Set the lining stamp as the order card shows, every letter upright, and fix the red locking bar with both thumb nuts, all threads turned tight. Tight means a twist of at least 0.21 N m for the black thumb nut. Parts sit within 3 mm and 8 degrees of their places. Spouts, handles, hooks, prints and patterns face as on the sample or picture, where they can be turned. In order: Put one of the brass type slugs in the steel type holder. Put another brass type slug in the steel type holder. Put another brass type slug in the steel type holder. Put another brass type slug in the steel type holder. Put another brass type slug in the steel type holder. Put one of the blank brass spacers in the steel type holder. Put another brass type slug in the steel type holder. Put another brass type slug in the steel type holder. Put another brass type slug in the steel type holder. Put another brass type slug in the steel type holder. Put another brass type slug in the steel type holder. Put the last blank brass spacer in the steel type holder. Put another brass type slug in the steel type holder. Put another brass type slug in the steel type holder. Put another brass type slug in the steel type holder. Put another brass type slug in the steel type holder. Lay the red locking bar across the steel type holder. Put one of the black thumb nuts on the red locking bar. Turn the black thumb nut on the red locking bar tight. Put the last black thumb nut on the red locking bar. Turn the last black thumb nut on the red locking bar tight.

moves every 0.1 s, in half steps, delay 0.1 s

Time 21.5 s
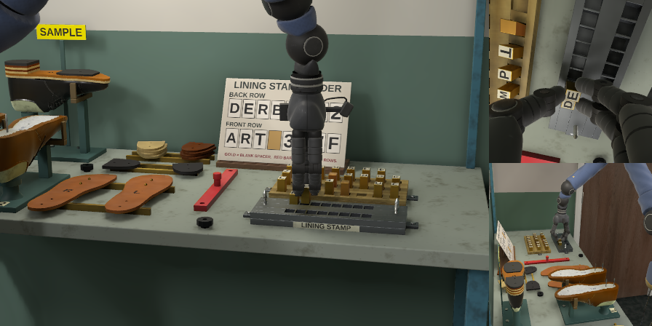C515 R528609621501600505495505400011t500483676i515515677m485518678e491449539

hold
R497496497500498500500
R497498497500496500500
R496502499
R496504499
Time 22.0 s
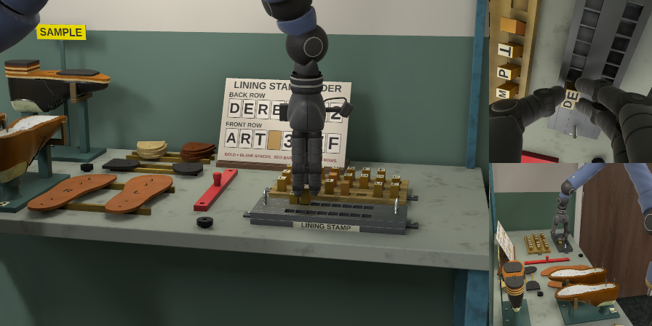C515 R527609621501600505497505400011t500483676i515515677m485518678e491450539

R496504499
R497506497
R498506498
R498506498
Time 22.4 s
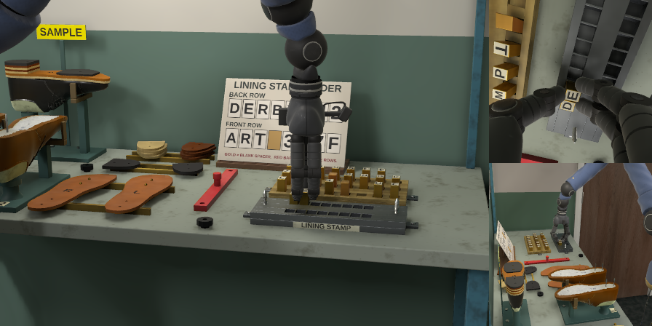C515 R527611621501600505497505400011t500483676i515515677m485518678e492451539

R498504498
hold
hold
R498498498500498498500t500504499i500499500m500494498
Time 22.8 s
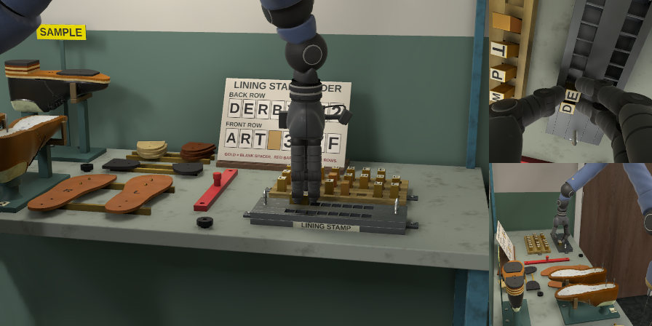C515 R527612621501600505497505400011t500483677i515515677m485517678e493451539

Rt500501500i500499500m500499500
Rt500499500i500501500m500501500
R498496498498500500500t500498500i500503500m500503500
R498490500494500501500t500497500i500505500m500504500
